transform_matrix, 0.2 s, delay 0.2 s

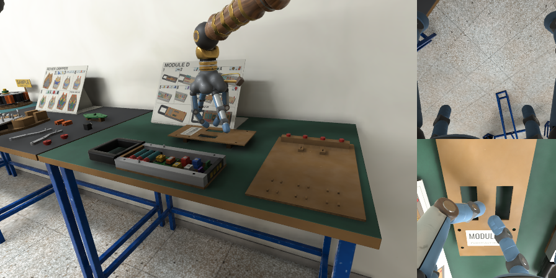R 705 -124 63, -1 0 -100, -68 73 1, 13, tips 0 -16 179, 146 0 157, 0 16 179, -146 0 157. L 249 868 216, 0 0 -100, 0 -100 0, 195, tips 0 110 179, 110 0 179, 0 -110 179, -110 0 179. Base. Camera -25 -467 306, 84 41 -35, 42 -91 -6
right matrix: -0.731 -0.682 -0.009 0.705 -0.682 0.731 0.002 -0.124 0.005 0.007 -1.000 0.063; gripper: 0.013; thumb: 0.000 -0.016 0.179; index: 0.146 0.000 0.157; middle: 0.000 0.016 0.179; ring: -0.146 0.000 0.157
left matrix: 1.000 0.000 -0.002 0.249 0.000 -1.000 0.000 0.868 -0.002 0.000 -1.000 0.216; gripper: 0.195; thumb: 0.000 0.110 0.179; index: 0.110 0.000 0.179; middle: 0.000 -0.110 0.179; ring: -0.110 0.000 0.179
base: 0.000 0.000 0.000

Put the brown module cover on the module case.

right matrix: -0.732 -0.681 0.000 0.705 -0.681 0.732 0.001 -0.125 -0.001 0.001 -1.000 0.063; gripper: 0.028; thumb: 0.000 -0.033 0.183; index: 0.145 0.000 0.158; middle: 0.000 0.032 0.183; ring: -0.145 0.000 0.158
